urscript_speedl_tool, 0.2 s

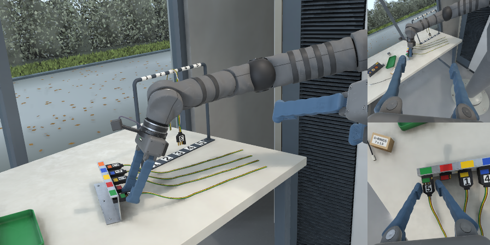R -163 454 908, -41 90 -14, -34 -1 94, 38. L 196 194 585, -32 38 87, 91 38 17, 124. Camera 515, -2 29 96, 100 7 0

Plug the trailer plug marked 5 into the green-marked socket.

speedl(in_tool([-0.023, -0.001, -0.005, -0.01, -0.03, 0.02]), a=5) # right
rq_move(177) # right
speedl(in_tool([0.000, 0.000, 0.000, 0.00, 0.00, 0.00]), a=5) # left
rq_move(0) # left
